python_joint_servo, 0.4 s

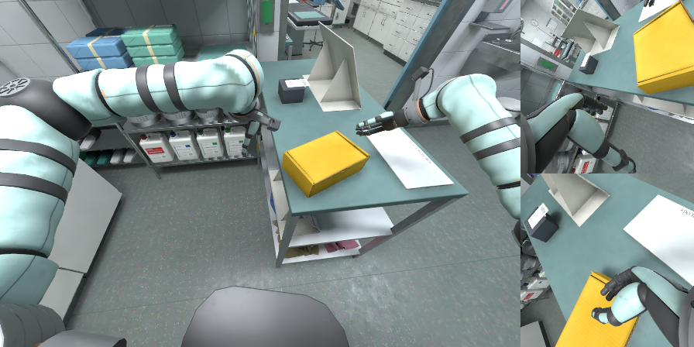R joints 59 56 -25 77 116 -93 123, 619 -241 1012, 5 92 -39, 50 -36 -79, 23, tips 13 21 105, 18 57 105, 3 57 105. L joints 97 50 -68 109 102 -107 99, 506 78 1033, -8 16 -98, -97 20 11, 81, tips 12 10 103, 18 -88 105, 4 -90 105. Torso joints 226. Base. Camera 150 9 1344, 62 8 -78, 11 -99 -2
right.servo_j([1.024, 0.981, -0.433, 1.350, 2.027, -1.625, 2.141])
right.gripper.move(0.023)
right.move_thumb(0.013, 0.021, 0.105)
right.move_index(0.018, 0.057, 0.105)
right.move_middle(0.003, 0.057, 0.105)
left.servo_j([1.687, 0.878, -1.194, 1.910, 1.778, -1.865, 1.725])
left.gripper.move(0.081)
left.move_thumb(0.012, 0.010, 0.103)
left.move_index(0.018, -0.088, 0.105)
left.move_middle(0.004, -0.090, 0.105)
torso.move(0.226)
base.move(0.000, 0.000, 0.000)

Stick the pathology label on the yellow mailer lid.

right.servo_j([1.025, 0.981, -0.433, 1.347, 2.028, -1.626, 2.139])
right.move_thumb(0.013, 0.022, 0.105)
right.move_index(0.018, 0.056, 0.105)
left.servo_j([1.687, 0.877, -1.195, 1.908, 1.778, -1.864, 1.724])
left.move_thumb(0.013, 0.011, 0.103)
left.move_index(0.018, -0.089, 0.104)
base.move(0.020, 0.110, -0.123)
